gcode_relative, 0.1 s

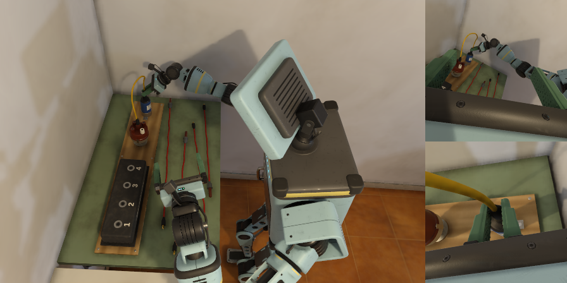R 637 -582 166, 74 7 -67, 10 -99 1, 16. L 405 101 534, 21 -97 -7, -96 -22 20, 110. Base. Camera 359 615 1266, -5 -63 -77, -100 -2 9

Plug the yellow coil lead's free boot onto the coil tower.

T1 G91 G1 X-0.1 Y0.0 Z1.0 A0.0 B0.0 C0.0 S31.5
